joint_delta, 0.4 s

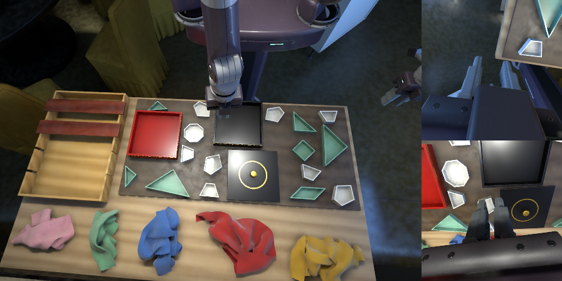R joints -19 20 22 116 0 22 11, 358 -82 1042, -1 0 -100, -14 99 0, 13. L joints 56 26 32 100 0 22 -56, 257 480 991, -1 -1 -100, -1 -100 1, 31. Torso joints 837. Base. Camera 667 -79 1645, -34 -5 -94, -7 100 -3

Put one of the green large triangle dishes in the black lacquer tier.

R646636542410498407217500 L354606552449497388634500 B500500500
